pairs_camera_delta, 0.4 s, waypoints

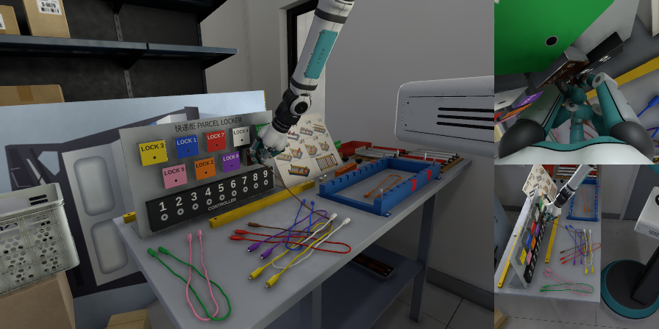R 42 -14 905, -42 70 58, 45 71 -54, 21, tips 0 14 126, 12 0 145, -14 -19 80, 11 -14 103, -12 0 145. Base. Camera 386, -7 -96 -27

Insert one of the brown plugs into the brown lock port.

position x=-2 y=-1 z=+2 rotation rx=+0.0 ry=+0.0 rz=+0.1 grip=+10 thumb thumb_x=+0 thumb_y=+14 thumb_z=-21 index index_x=-16 index_y=+1 index_z=-10 middle middle_x=+2 middle_y=+2 middle_z=+14 ring ring_x=+1 ring_y=-4 ring_z=-9 little little_x=+16 little_y=+1 little_z=-10 | base forward=+0 left=+0 turn_left=+0.0
